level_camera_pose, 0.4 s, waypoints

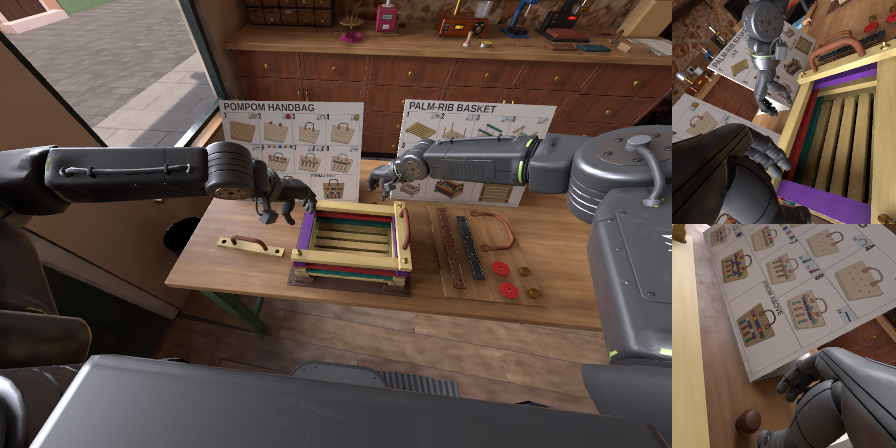R 127 491 483, 1 100 -1, -56 1 83, 38, tips 13 14 104, 17 65 106, 4 64 105, -11 65 102, -24 67 92. L -80 403 325, 1 100 0, -73 1 -68, 38, tips 13 -14 104, 18 -64 105, 4 -65 105, -11 -65 102, -23 -67 92. Base. Camera 572, 0 80 60, 100 0 0
R532623371501600499444501583038t500500500i500500500m500500500r500500500l500500500 L480601331501600500427501432038t500500500i500500500m500500500r500500500l500500500 B500500500

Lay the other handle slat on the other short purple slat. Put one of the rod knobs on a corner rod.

R531624371500600500444501583038m500499500 L443614333501600500473500404038
